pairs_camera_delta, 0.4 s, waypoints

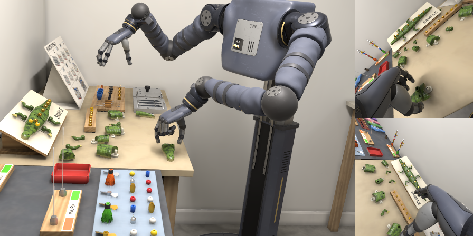R -237 -215 1584, -9 95 29, -80 11 -58, 96, tips 15 -12 123, 21 106 124, 4 106 125, -13 107 122, -28 104 102. L -29 75 1387, -9 95 29, 99 5 14, 37, tips 15 -11 124, 15 -82 125, 6 -44 75, -10 -40 66, -22 -39 59. Base. Camera 527, 9 -95 -29

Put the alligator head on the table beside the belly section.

R: position x=+0 y=+0 z=+1 rotation rx=+0.0 ry=-0.7 rz=+0.1 | L: position x=-2 y=+27 z=+8 rotation rx=+0.1 ry=-0.7 rz=-0.2 grip=+1 thumb thumb_x=+0 thumb_y=-1 thumb_z=+0 index index_x=+0 index_y=+0 index_z=+0 middle middle_x=+0 middle_y=-1 middle_z=+0 ring ring_x=+0 ring_y=+0 ring_z=+0 little little_x=+0 little_y=+0 little_z=+0 | base forward=+0 left=+0 turn_left=+0.0
